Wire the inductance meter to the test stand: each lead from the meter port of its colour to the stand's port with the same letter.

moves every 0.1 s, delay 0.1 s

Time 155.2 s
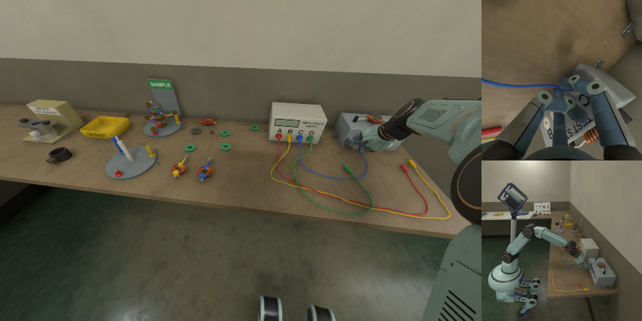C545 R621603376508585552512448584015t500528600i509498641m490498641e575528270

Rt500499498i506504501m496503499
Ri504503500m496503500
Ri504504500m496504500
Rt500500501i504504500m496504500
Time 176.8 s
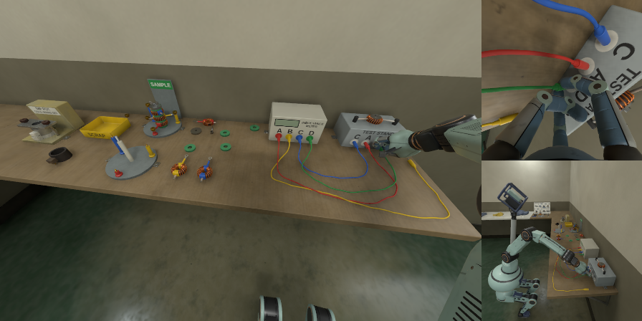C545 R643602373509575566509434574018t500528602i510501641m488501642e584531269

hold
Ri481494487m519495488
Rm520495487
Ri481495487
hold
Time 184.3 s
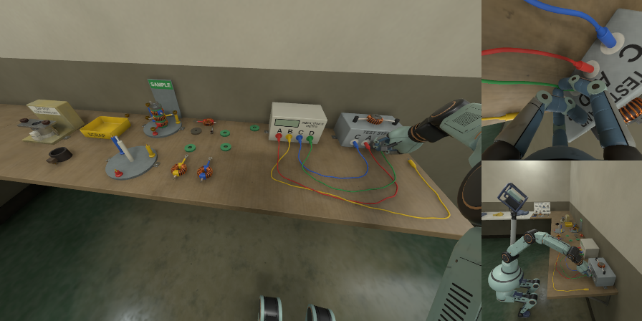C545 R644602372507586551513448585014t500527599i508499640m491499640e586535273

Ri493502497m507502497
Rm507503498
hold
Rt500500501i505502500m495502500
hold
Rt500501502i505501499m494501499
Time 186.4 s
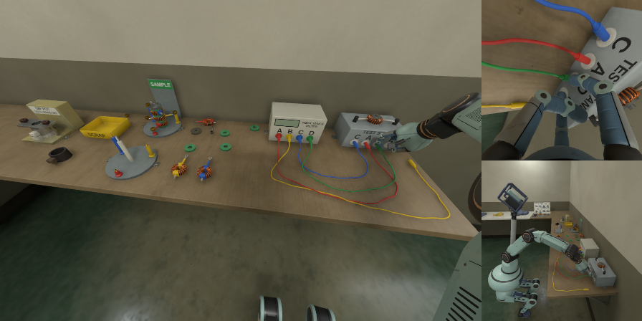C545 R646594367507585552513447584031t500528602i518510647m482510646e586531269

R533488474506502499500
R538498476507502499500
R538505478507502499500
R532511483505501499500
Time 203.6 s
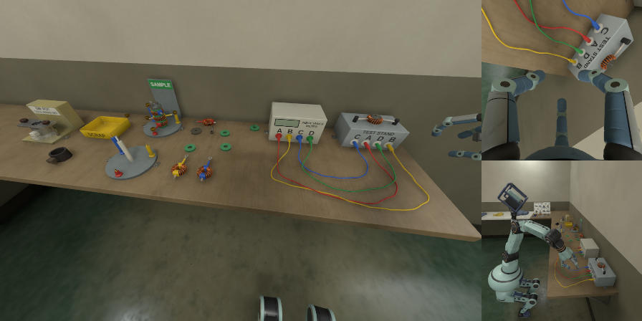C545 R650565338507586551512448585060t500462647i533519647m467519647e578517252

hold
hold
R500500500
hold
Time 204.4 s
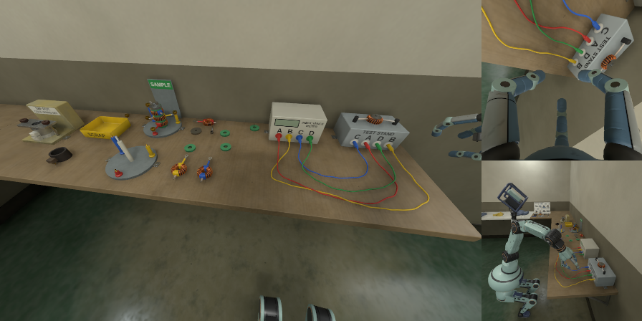C545 R650565338507586551512449585060t500462647i533519647m467519647e578517252

done
